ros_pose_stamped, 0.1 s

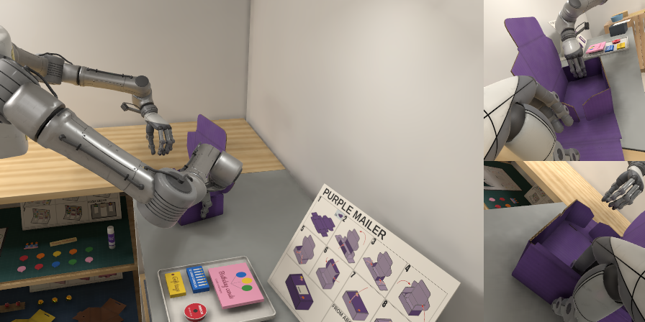R 594 -99 26, 0 3 -100, -5 100 3, 3, tips 17 40 133, 21 60 135, 6 59 134, -12 59 131. L 595 261 98, -18 -32 -93, -35 91 -25, 31, tips 15 -27 134, 25 -74 135, 6 -74 136, -11 -74 131. Base. Camera 4 -1250 817, 49 76 -43, 85 -52 3
right_pose: {position: {x: 0.5937, y: -0.0992, z: 0.0262}, orientation: {x: -0.027, y: 0.999, z: 0.017, w: 0.001}}
right_gripper: {position: 0.0030}
right_thumb: {thumb_x: 0.0170, thumb_y: 0.0404, thumb_z: 0.1330}
right_index: {index_x: 0.0214, index_y: 0.0597, index_z: 0.1353}
right_middle: {middle_x: 0.0062, middle_y: 0.0593, middle_z: 0.1345}
right_ring: {ring_x: -0.0117, ring_y: 0.0588, ring_z: 0.1310}
left_pose: {position: {x: 0.5950, y: 0.2613, z: 0.0978}, orientation: {x: 0.161, y: -0.969, z: 0.146, w: 0.116}}
left_gripper: {position: 0.0309}
left_thumb: {thumb_x: 0.0147, thumb_y: -0.0271, thumb_z: 0.1342}
left_index: {index_x: 0.0253, index_y: -0.0741, index_z: 0.1351}
left_middle: {middle_x: 0.0061, middle_y: -0.0742, middle_z: 0.1356}
left_ring: {ring_x: -0.0109, ring_y: -0.0745, ring_z: 0.1315}
base: {forward: 0.0000, left: 0.0000, turn_left: 0.000}

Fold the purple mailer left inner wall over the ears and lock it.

right_pose: {position: {x: 0.5941, y: -0.1013, z: 0.0273}, orientation: {x: -0.027, y: 0.998, z: 0.056, w: 0.000}}
right_gripper: {position: 0.0000}
right_thumb: {thumb_x: 0.0210, thumb_y: 0.0740, thumb_z: 0.1159}
right_index: {index_x: 0.0209, index_y: 0.0376, index_z: 0.1245}
right_middle: {middle_x: 0.0055, middle_y: 0.0487, middle_z: 0.1291}
right_ring: {ring_x: -0.0115, ring_y: 0.0548, ring_z: 0.1293}
left_pose: {position: {x: 0.5955, y: 0.2641, z: 0.0917}, orientation: {x: 0.157, y: -0.967, z: 0.181, w: 0.087}}
left_gripper: {position: 0.0469}
left_thumb: {thumb_x: 0.0137, thumb_y: -0.0181, thumb_z: 0.1342}
left_index: {index_x: 0.0253, index_y: -0.0841, index_z: 0.1351}
left_middle: {middle_x: 0.0061, middle_y: -0.0842, middle_z: 0.1356}
left_ring: {ring_x: -0.0109, ring_y: -0.0844, ring_z: 0.1315}
base: {forward: -0.0001, left: -0.0001, turn_left: 0.000}
